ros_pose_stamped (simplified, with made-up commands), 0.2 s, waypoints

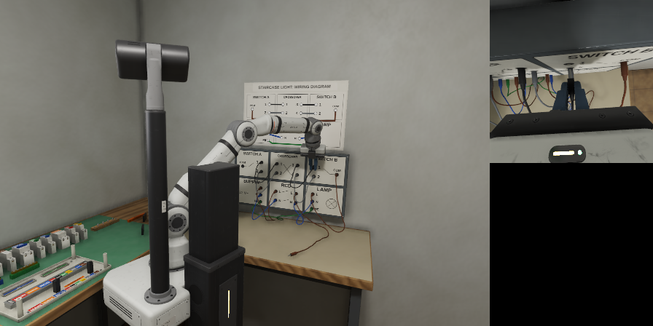R -140 -698 314, 12 -40 -91, -96 -28 0, 11. Base. Camera -730 605 556, 61 -78 -16, -79 -62 2
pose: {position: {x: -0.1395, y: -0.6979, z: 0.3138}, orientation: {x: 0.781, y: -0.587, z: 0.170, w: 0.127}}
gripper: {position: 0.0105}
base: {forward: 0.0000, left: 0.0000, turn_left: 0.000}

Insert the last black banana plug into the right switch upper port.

pose: {position: {x: -0.1359, y: -0.7072, z: 0.3126}, orientation: {x: 0.778, y: -0.593, z: 0.164, w: 0.125}}
gripper: {position: 0.0001}
base: {forward: 0.0004, left: 0.0000, turn_left: 0.000}
